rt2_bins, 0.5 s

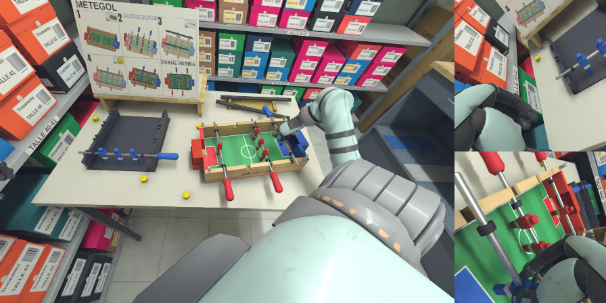R 279 -498 84, 18 -27 -94, 49 86 -15, 8, tips 12 27 104, 18 47 105, 2 48 104. L 528 201 172, 0 0 -100, -94 35 0, 36, tips 13 -15 104, 18 -64 106, 3 -64 106. Base. Head -40 49. Camera 110 -51 551, 42 -42 -80, -64 -77 7

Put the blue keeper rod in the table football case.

0 128 128 115 127 127 127 255 128 128 128 128 128 128 128 128 128 128 128 128 128 128 128 140 128 128 128 128 128 128 128 128 128 128 128 128 128 128
